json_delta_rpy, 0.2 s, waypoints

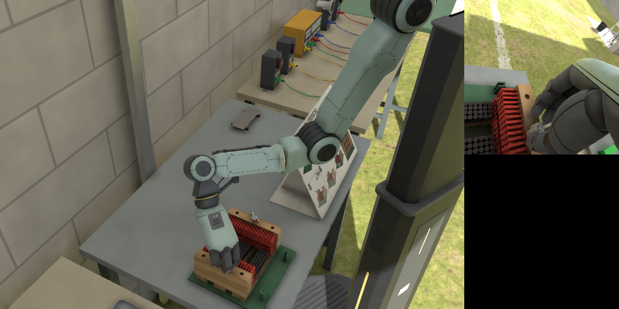R 85 500 950, 0 -1 -100, -98 21 0, 22, tips 19 35 149, 30 76 150, 8 77 150, -14 49 79. Base. Camera -558 935 1942, 63 -45 -63, -57 -82 1

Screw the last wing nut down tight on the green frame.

{"arm": {"position": {"x": -0.8, "y": -0.4, "z": -0.4}, "rotation": {"roll": 0.4, "pitch": -0.1, "yaw": -9.0}, "thumb": {"thumb_x": 0.3, "thumb_y": 0.6, "thumb_z": -0.2}, "index": {"index_x": 0.0, "index_y": 0.2, "index_z": 0.1}, "middle": {"middle_x": -0.2, "middle_y": -0.1, "middle_z": 0.4}, "ring": {"ring_x": 0.0, "ring_y": 0.0, "ring_z": 0.5}}, "base": {"forward": -0.1, "left": 0.0, "turn_left": 0.0}}
